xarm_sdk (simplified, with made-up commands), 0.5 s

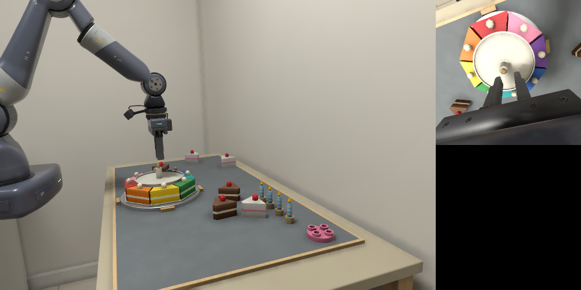R 484 103 144, 0 0 -100, -18 98 0, 25. Base. Camera 540 -864 348, 13 97 -19, 99 -15 -5
arm.set_servo_cartesian([483.8, 103.3, 144.1, 179.9, 0.2, -169.9])
arm.set_gripper_position(193)
base.move(0.0, 0.0, 0.0)

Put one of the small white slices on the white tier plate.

arm.set_servo_cartesian([553.5, 211.7, 137.3, 180.0, 3.9, -169.9])
base.move(-0.2, 0.1, 0.0)
